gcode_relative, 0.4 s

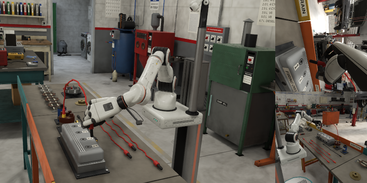R 709 378 1093, 27 -69 -67, 95 29 9, 6, tips 24 46 154, 26 82 157, 9 64 89, -15 61 79, -31 60 72. Base. Camera 1074 1602 1622, -43 -86 -26, -90 43 6

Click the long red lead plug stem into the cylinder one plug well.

G91 G1 X10.0 Y-6.4 Z-28.7 A-8.4 B2.4 C-3.1 S0.0
